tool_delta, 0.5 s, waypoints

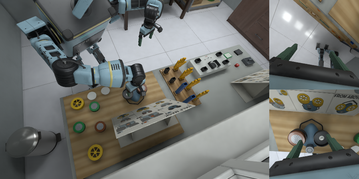R 55 707 330, 1 100 -1, -78 0 -63, 80. L 132 647 720, -1 100 0, -70 -1 -72, 110. Base. Camera 839, 7 90 43, 100 -8 0

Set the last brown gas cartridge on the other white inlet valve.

R494684526500499509503 L500500500 B500500500
